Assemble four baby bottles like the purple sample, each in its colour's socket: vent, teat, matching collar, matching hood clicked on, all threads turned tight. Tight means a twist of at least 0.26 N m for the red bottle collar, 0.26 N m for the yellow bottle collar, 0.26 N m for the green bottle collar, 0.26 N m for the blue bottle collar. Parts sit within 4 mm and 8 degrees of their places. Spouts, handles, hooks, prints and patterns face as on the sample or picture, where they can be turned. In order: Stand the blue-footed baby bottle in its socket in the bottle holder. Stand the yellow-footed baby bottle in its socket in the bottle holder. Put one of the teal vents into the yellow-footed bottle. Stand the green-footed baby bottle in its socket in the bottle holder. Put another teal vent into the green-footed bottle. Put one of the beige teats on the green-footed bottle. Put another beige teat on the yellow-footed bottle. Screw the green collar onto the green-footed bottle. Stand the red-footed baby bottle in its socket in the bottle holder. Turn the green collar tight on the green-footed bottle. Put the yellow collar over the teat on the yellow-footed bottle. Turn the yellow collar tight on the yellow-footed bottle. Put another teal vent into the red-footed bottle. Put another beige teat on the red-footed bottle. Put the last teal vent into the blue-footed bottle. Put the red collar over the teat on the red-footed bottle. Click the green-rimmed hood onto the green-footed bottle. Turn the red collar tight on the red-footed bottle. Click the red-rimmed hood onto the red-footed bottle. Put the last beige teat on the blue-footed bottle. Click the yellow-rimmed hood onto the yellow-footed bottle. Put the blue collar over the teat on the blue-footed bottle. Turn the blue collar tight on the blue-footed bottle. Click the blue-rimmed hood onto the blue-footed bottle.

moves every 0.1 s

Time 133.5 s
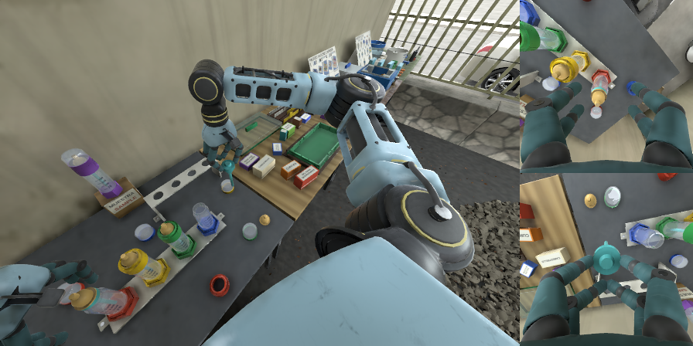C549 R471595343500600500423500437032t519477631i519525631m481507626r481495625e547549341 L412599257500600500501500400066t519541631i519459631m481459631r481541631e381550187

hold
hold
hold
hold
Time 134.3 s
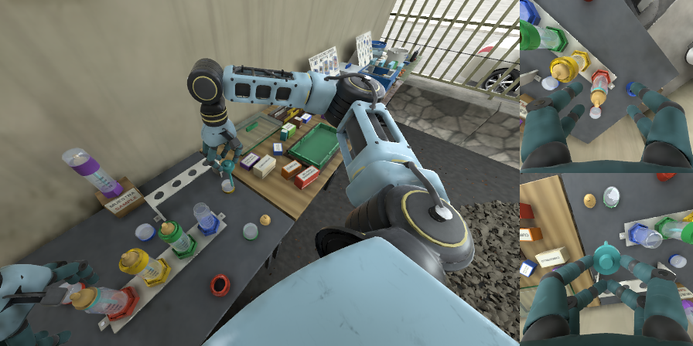C549 R471594342500600500423500437032t519477631i519525631m481507626r481495625e547549341 L414599257500600500504500400061t519539631i519462631m481461631r481538631e381550187

R476483480 L529511507500476500500t500496500i500506500m500505500r500495500
R466483471 L537519510500467500500t500501500i500498500m500499500r500502500
R459488465 L542525511500459500500
R456492462 L543529511500454500500
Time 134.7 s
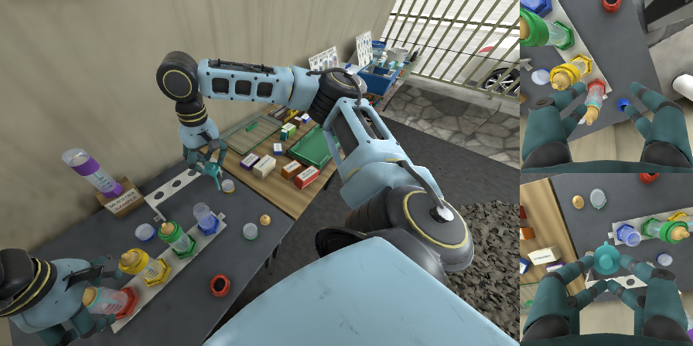C549 R460589334501600500423501437032t519477631i519525631m481507626r481495625e537547341 L425605260500600500539500408058t519538631i519464631m481463631r481536631e381550197

R458499464e456494493 L544531511501450500500e502506545
R464504468500500501500 L544531511501449500500
R474508476 L544532511501448499500
R485509485 L543533511501448499500
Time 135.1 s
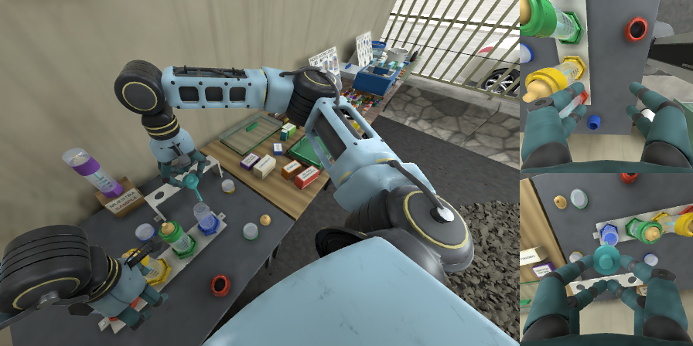C549 R449590324501600500423501437032t519477631i519525631m481507626r481495625e524545339 L438615264500600500582500443060t519538631i519462631m481462631r481538631e382553212

R493507493 L543534511501448499500
R498504497 L543534511501448500500
L543534511501449500500
L542535510501449500500
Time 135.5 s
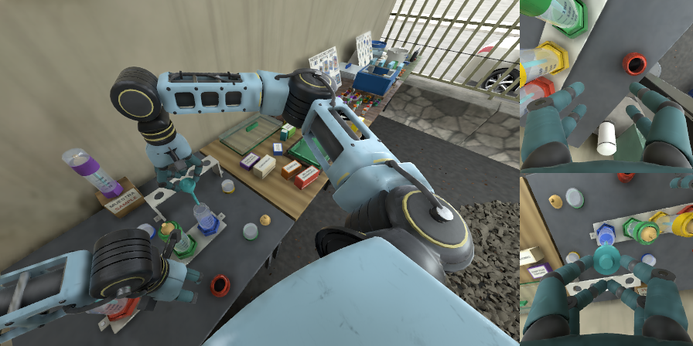C549 R448592323500600500423500437032t519477631i519525631m481507626r481495625e522546338 L450625267500600500599500489060t519538631i519462631m481462631r481538631e387560226

L541536510501449500500
L539536510501449500500
L535535509501454500500
L530532507501461499500
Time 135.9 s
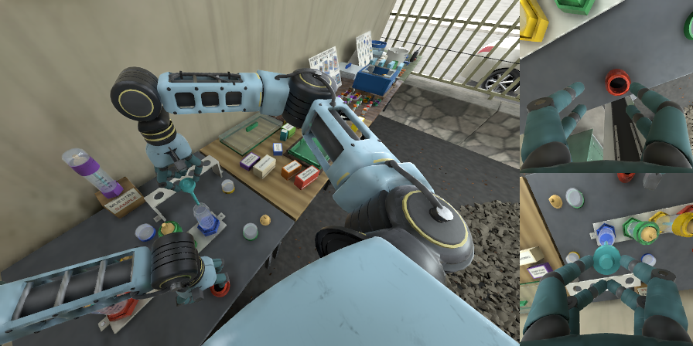C549 R448592323500600500423500437032t519477631i519525631m481507626r481495625e522546338 L463637271499600499588501547060t519538631i519462631m481462631r481538631e395570238

L522525505501472499500
L514518502501482500500e511513508
L507511501501490500500e506505505
L503505500
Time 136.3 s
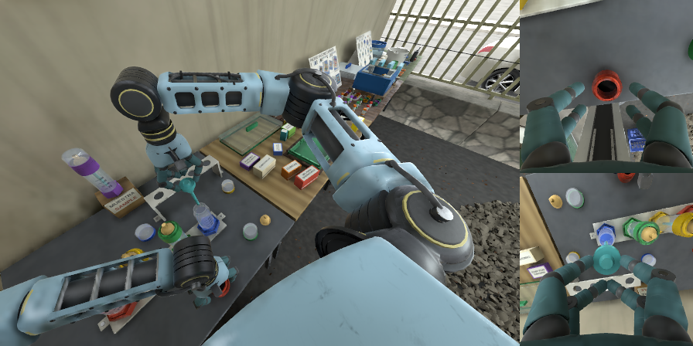C549 R448592323500600500423500437032t519477631i519525631m481507626r481495625e522546338 L468643272500600500576500565060t519538631i519462631m481462631r481538631e400575241

hold
hold
hold
R501514499e499503501 L500512499t500495500i500505500m500505500r500495500
R502528499499500499500e500510502 L500523500
